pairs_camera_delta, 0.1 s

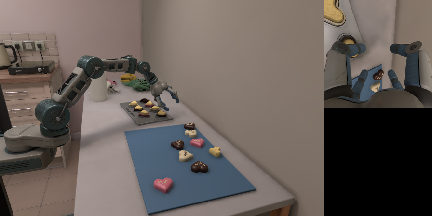R 47 -33 1253, 57 71 41, 72 -19 -67, 85, tips 0 -52 158, 52 0 157, 0 52 157, -52 0 157. Base. Camera 517, 1 -94 -35

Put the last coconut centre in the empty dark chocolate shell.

position x=+30 y=+20 z=-54 rotation rx=+0.5 ry=+4.0 rz=-0.8 grip=+1 thumb thumb_x=+0 thumb_y=+0 thumb_z=+0 index index_x=+0 index_y=+0 index_z=+0 middle middle_x=+0 middle_y=+0 middle_z=+0 ring ring_x=+0 ring_y=+0 ring_z=+0 | base forward=+0 left=+0 turn_left=+0.0
